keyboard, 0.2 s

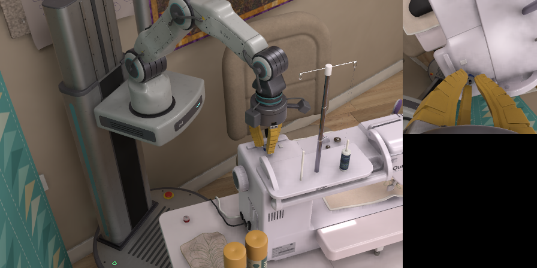R 118 839 973, 0 100 0, 20 0 -98, 15. Camera 1144, -4 63 78, 100 6 0

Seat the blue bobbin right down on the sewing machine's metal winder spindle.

> z21
